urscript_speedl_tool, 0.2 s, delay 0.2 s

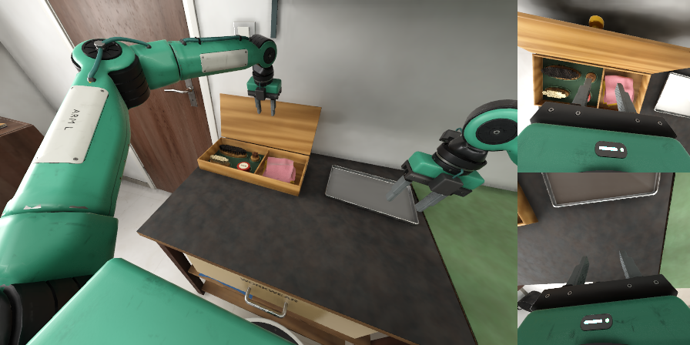R 364 341 274, -13 99 4, 93 14 -35, 60. L 29 278 669, 10 96 26, 93 0 -37, 46. Camera 522, 0 67 74, 100 0 0

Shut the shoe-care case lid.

speedl(in_tool([0.000, -0.002, 0.000, 0.00, 0.00, 0.00]), a=5) # right
rq_move(117) # right
speedl(in_tool([0.198, -0.027, 0.002, 0.01, 0.20, 0.01]), a=5) # left
rq_move(148) # left
